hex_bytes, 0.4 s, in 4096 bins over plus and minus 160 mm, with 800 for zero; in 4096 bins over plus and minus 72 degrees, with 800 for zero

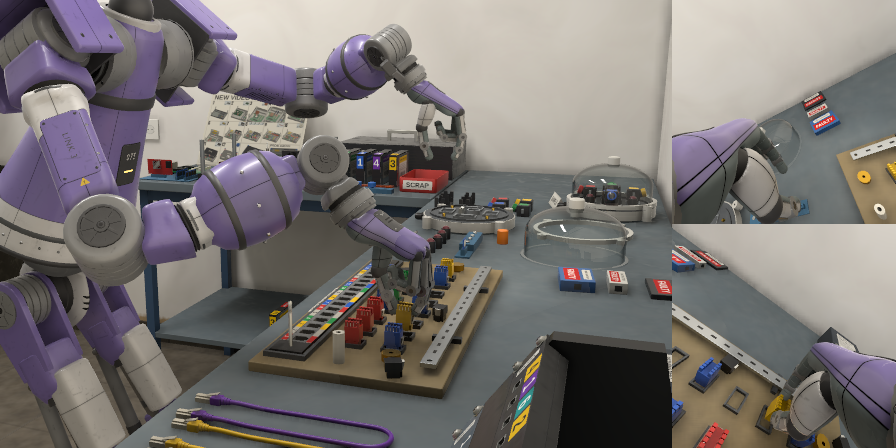R 92 324 973, 5 100 -2, 94 -5 -34, 5, tips 15 34 124, 16 63 125, 6 44 70, -10 41 62. L 199 167 1408, 0 100 0, -100 0 8, 19, tips 15 -23 124, 15 -71 126, 6 -44 74, -10 -41 66. Base. Camera 384, 0 21 98, 100 0 0

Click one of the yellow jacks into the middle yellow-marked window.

A125BD66F7FC801801FFF8008008008008008008018027D280080E7D1800800800800800800CDB800800800800800800800800800800800800800800800
